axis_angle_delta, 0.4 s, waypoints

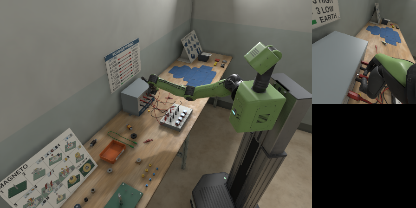R 548 -563 141, 38 -4 -92, -59 -77 -22, 0, tips 17 36 107, 18 55 109, 6 45 62, -11 43 55. Base. Camera 645 751 1059, -9 -79 -61, -99 12 -1

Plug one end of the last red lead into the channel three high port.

position: 0.7 -0.5 0.0; rotation: -0.14 -0.91 0.40 1.4; thumb: 0.3 2.1 -1.3; index: 0.5 -2.0 -1.5; middle: 0.0 0.0 0.0; ring: 0.0 0.0 0.0
